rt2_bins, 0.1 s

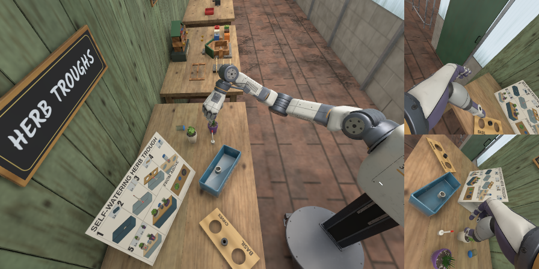R 467 -605 206, 17 -13 -98, 79 61 5, 12, tips 15 28 124, 15 66 126, 6 44 75, -10 40 66, -22 39 59. L 558 158 314, 51 -77 -39, -80 -59 11, 96, tips 15 12 123, 21 -106 124, 4 -106 125, -13 -107 122, -28 -104 102. Camera 724 -16 859, -20 -62 -76, -91 40 -8

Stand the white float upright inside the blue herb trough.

0 127 125 119 122 124 135 223 128 128 128 128 128 128 128 128 128 128 128 128 128 128 128 128 128 128 128 128 128 0 128 128 128 128 128 128 128 128 128 128 128 128 128 128 128
